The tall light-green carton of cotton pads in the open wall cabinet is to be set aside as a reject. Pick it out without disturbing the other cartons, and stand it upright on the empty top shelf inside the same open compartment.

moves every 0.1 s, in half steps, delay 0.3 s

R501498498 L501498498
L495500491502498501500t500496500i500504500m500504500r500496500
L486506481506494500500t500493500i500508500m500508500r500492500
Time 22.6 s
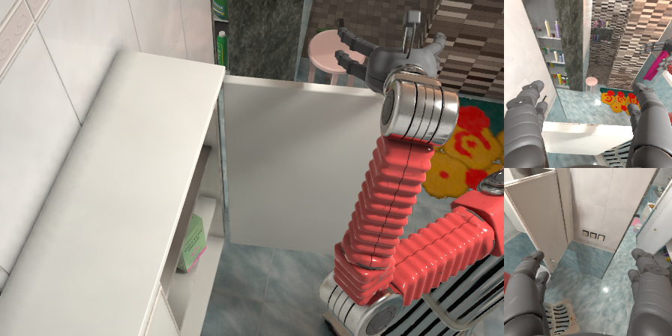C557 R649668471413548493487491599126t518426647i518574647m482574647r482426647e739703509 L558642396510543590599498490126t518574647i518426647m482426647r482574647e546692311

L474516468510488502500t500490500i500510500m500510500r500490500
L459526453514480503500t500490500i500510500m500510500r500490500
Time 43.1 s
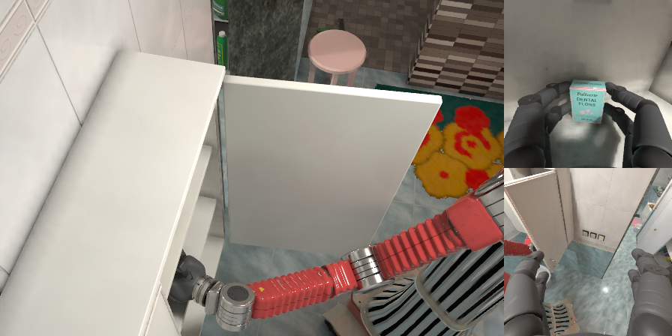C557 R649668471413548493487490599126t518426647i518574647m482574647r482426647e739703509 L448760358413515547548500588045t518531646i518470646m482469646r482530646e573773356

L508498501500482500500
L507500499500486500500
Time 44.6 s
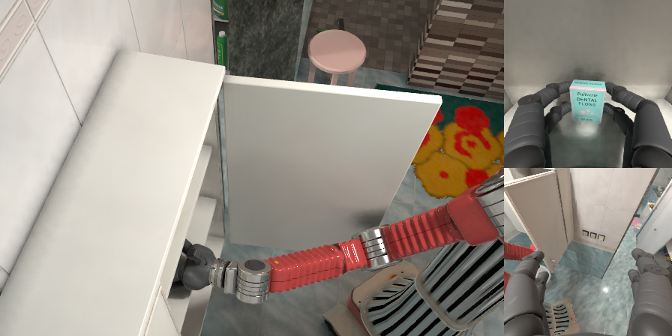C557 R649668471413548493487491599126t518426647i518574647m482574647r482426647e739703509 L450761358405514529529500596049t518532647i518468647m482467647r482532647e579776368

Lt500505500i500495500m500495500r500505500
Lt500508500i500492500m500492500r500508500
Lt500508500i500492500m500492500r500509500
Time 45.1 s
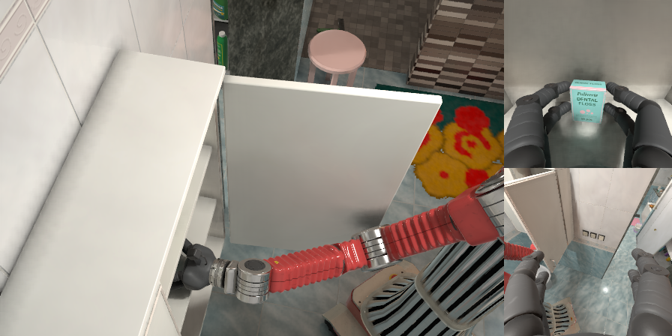C557 R649668471413548493487491599126t518426647i518574647m482574647r482426647e739703509 L450761358405514529529500596058t518537647i518464647m482463647r482536647e579776368

hold
L508498497
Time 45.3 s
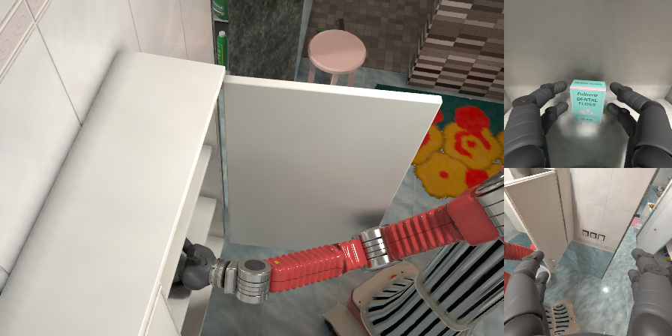C557 R649668471413548493487491599126t518426647i518574647m482574647r482426647e739703509 L450761358405514529529500596065t518541647i518460647m482459647r482540647e579776368

L520496493499502497500
L538494487499506497500
L556490480498508499500e531518482
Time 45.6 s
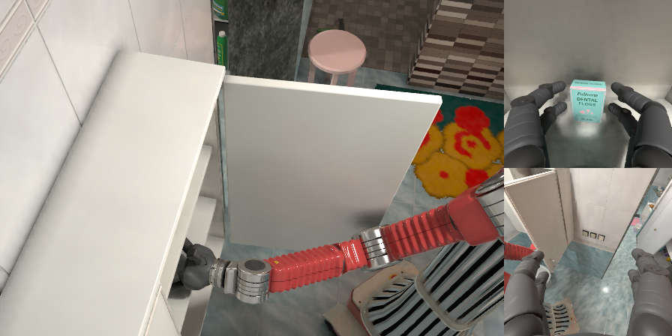C557 R649668471413548493487491599126t518426647i518574647m482574647r482426647e739703509 L450761358405514529529500596067t518542647i518458647m482458647r482542647e580776368

L572486473499510497500e540520477
L581480466500512496500e540520466
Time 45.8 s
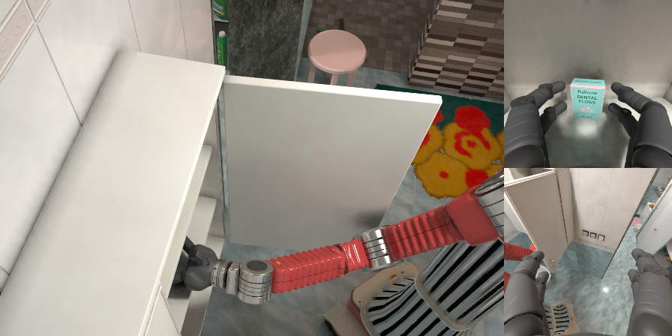C557 R649668471413548493487491599126t518426647i518574647m482574647r482426647e739703509 L453761357406515530530500595068t518542647i518458647m482458647r482542647e582778367

L586476464500514496500e539520458
L589474463497516497500e540518454
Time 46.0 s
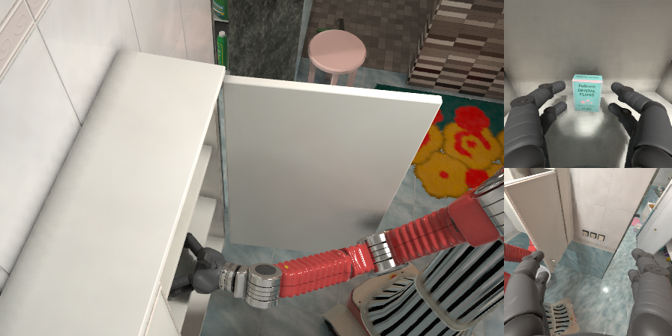C557 R649668471413548493487491599126t518426647i518574647m482574647r482426647e739703509 L458760355406516532532500595068t518542647i518458647m482458647r482542647e584779366

L583474465498514495500e537512452
L576476466498512495500e532510455
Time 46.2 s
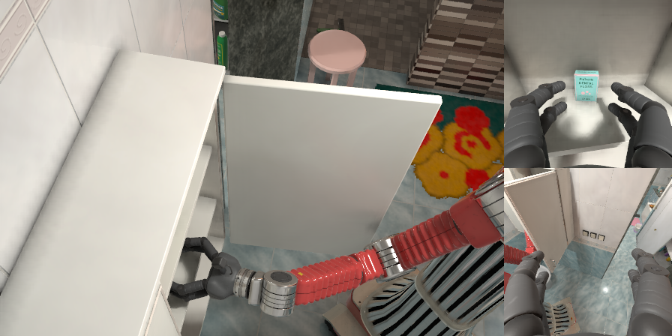C557 R649668471413548493487491599126t518426647i518574647m482574647r482426647e739703509 L466758352408517535536500593068t518542647i518458647m482458647r482542647e588781363

L561482473499510497500e525506465
L542486482499508497500e517504474
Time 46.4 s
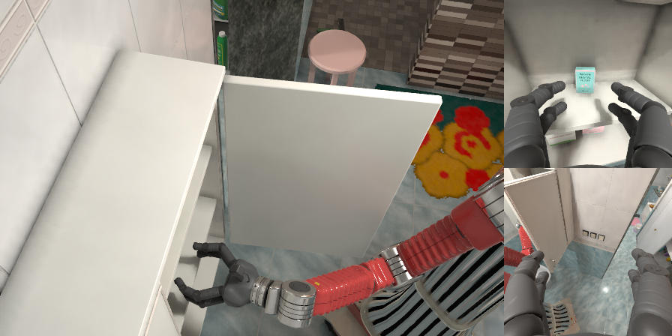C557 R649668471413548493487491599126t518426647i518574647m482574647r482426647e739703509 L476756349410519540541500591068t518542647i518458647m482458647r482542647e593783358

L524490488e509500484
L509496495500502500500
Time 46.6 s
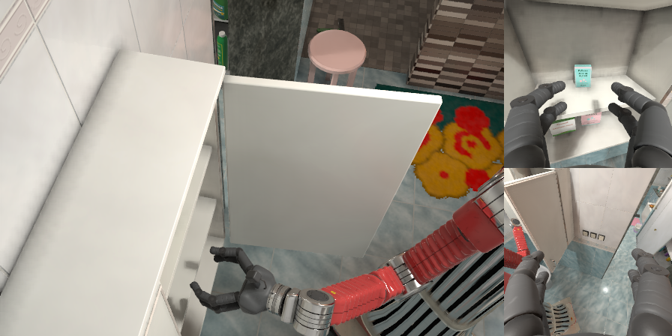C557 R649668471413548493487490599126t518426647i518574647m482574647r482426647e739703509 L486753344413521544545500589068t518542647i518458647m482458647r482542647e598784352

L503498499500502500500
hold
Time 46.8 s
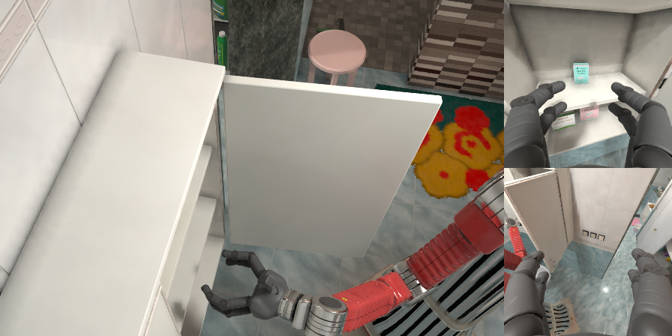C557 R649668471413548493487491599126t518426647i518574647m482574647r482426647e739703509 L490752343414522546548500588068t518542647i518458647m482458647r482542647e599785350

hold
hold
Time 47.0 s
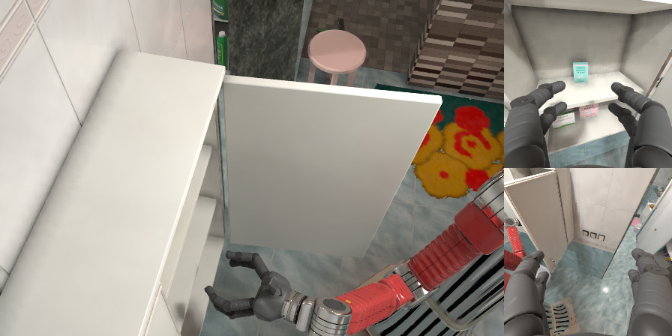C557 R649668471413548493487491599126t518426647i518574647m482574647r482426647e739703509 L491752343414522547548500588068t518542647i518458647m482458647r482542647e599785350

hold
hold
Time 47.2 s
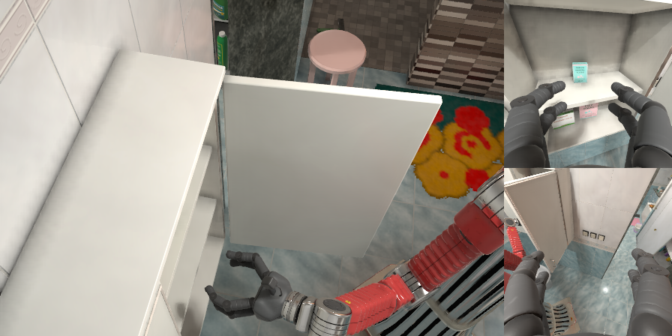C557 R649668471413548493487491599126t518426647i518574647m482574647r482426647e739703509 L491752343415522547548500588068t518542647i518458647m482458647r482542647e599784350

hold
hold
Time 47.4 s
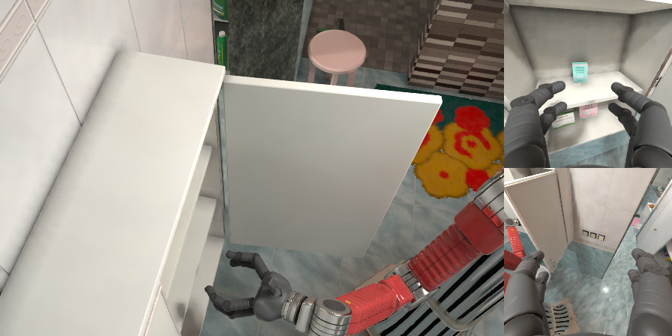C557 R649668471413548493487491599126t518426647i518574647m482574647r482426647e739703509 L491752343415522547548500588068t518542647i518458647m482458647r482542647e599784350

hold
hold
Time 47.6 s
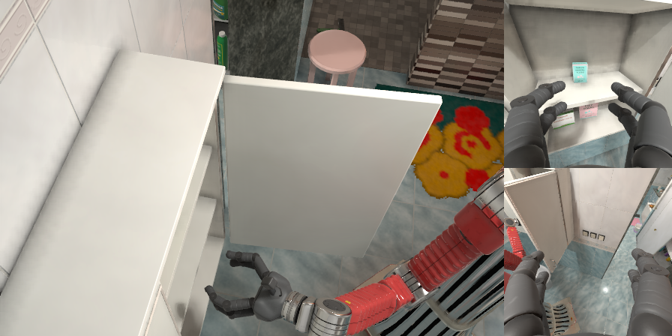C557 R649668471413548493487491599126t518426647i518574647m482574647r482426647e739703509 L491752343415522547548500588068t518542647i518458647m482458647r482542647e599784350

hold
hold
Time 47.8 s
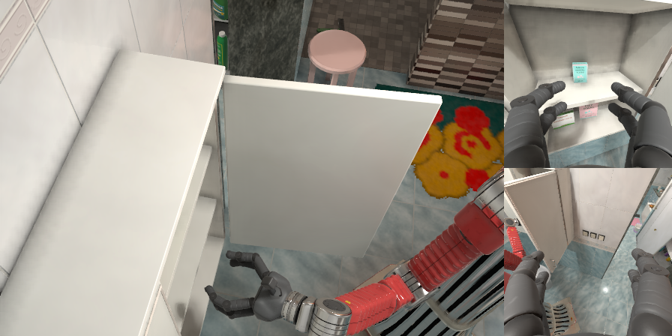C557 R649668471413548493487491599126t518426647i518574647m482574647r482426647e739703509 L491752343415522547548500588068t518542647i518458647m482458647r482542647e599784350

hold
hold
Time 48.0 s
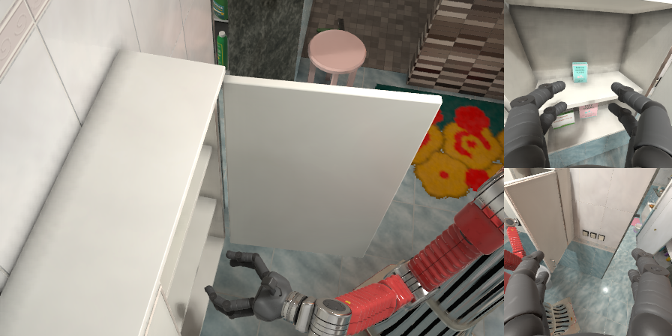C557 R649668471413548493487491599126t518426647i518574647m482574647r482426647e739703509 L491752343415522547548500588068t518542647i518458647m482458647r482542647e599784350

done
